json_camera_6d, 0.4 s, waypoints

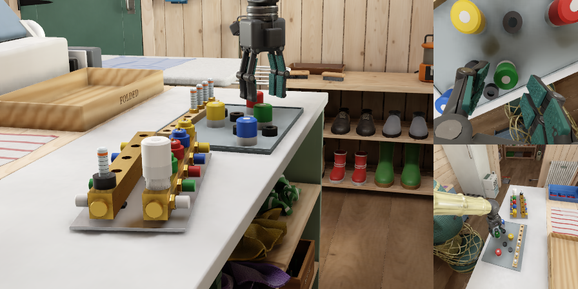R 96 -113 1293, 3 96 27, 89 -15 44, 58. Camera 350, -2 -96 -28
{"arm": {"position": [0.096, -0.113, 1.293], "rotation": [-0.464, -0.227, 0.856, 0.886, -0.149, 0.440], "gripper": 0.058}}

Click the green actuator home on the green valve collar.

{"arm": {"position": [0.097, -0.109, 1.297], "rotation": [-0.483, -0.230, 0.845, 0.875, -0.158, 0.458], "gripper": 0.058}}
